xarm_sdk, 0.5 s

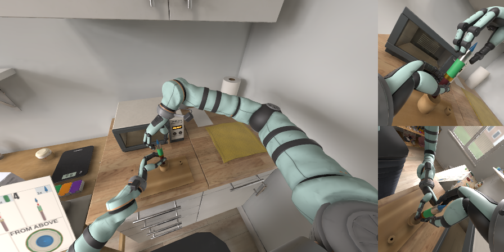R 443 -22 310, -3 -5 -100, -21 98 -4, 33, tips 13 16 105, 20 62 105, 5 63 105. L 439 -25 225, 26 -96 -7, -97 -26 0, 7, tips 13 -30 105, 19 -49 103, 3 -50 102. Base. Camera 114 -27 672, 71 -24 -66, -30 -95 2
right.set_servo_cartesian([442.6, -22.5, 310.2, -177.7, -2.2, -167.9])
right.set_gripper_position(353)
right.move_thumb(12.6, 16.5, 104.6)
right.move_index(20.3, 62.2, 105.3)
right.move_middle(5.4, 62.8, 105.0)
left.set_servo_cartesian([438.6, -25.1, 225.1, -179.9, -85.7, -75.1])
left.set_gripper_position(76)
left.move_thumb(12.7, -29.8, 105.4)
left.move_index(18.5, -49.2, 103.3)
left.move_middle(3.2, -49.9, 101.7)
base.move(0.0, 0.0, 0.0)

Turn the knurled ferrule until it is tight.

right.set_servo_cartesian([442.4, -22.5, 356.4, -177.5, -1.8, -167.9])
right.set_gripper_position(354)
right.move_thumb(12.7, 16.1, 104.6)
right.move_index(20.3, 61.9, 105.3)
right.move_middle(5.4, 62.6, 105.0)
left.set_servo_cartesian([438.6, -24.0, 224.8, -181.0, -85.8, -74.0])
left.set_gripper_position(0)
left.move_thumb(14.2, -47.6, 99.0)
left.move_index(17.7, -41.9, 100.6)
left.move_middle(3.7, -40.9, 97.5)
